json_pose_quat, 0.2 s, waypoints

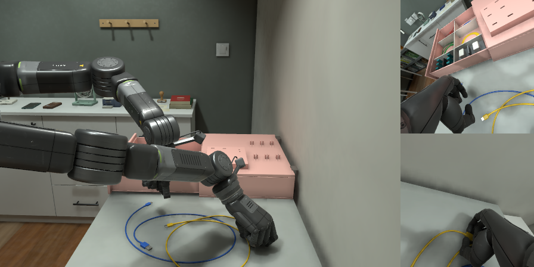R 691 -131 796, 8 5 -100, 69 -72 2, 4, tips 18 33 106, 18 59 108, 7 43 66, -9 40 58, -21 39 53. L 480 29 865, 2 -20 -98, 11 -97 20, 7, tips 18 -31 106, 18 -63 108, 6 -44 74, -10 -40 66, -22 -39 59. Base. Camera 396 -820 1324, 20 93 -31, 98 -21 0
{"right": {"position": [0.691, -0.131, 0.796], "rotation": [0.008, -0.926, -0.374, -0.046], "gripper": 0.004, "thumb": [0.018, 0.033, 0.106], "index": [0.018, 0.059, 0.108], "middle": [0.007, 0.043, 0.066], "ring": [-0.009, 0.040, 0.058], "little": [-0.021, 0.039, 0.053]}, "left": {"position": [0.480, 0.029, 0.865], "rotation": [0.100, 0.993, 0.054, 0.005], "gripper": 0.007, "thumb": [0.018, -0.031, 0.106], "index": [0.018, -0.063, 0.108], "middle": [0.006, -0.044, 0.074], "ring": [-0.010, -0.040, 0.066], "little": [-0.022, -0.039, 0.059]}, "base": [0.000, 0.000, 0.000]}

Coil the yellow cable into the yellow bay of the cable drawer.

{"right": {"position": [0.691, -0.132, 0.802], "rotation": [0.009, -0.926, -0.374, -0.045], "gripper": 0.000, "thumb": [0.019, 0.052, 0.096], "index": [0.023, 0.041, 0.097], "middle": [0.007, 0.044, 0.064], "ring": [-0.009, 0.041, 0.057], "little": [-0.021, 0.040, 0.052]}, "left": {"position": [0.481, 0.029, 0.865], "thumb": [0.018, -0.031, 0.107], "little": [-0.021, -0.039, 0.059]}}
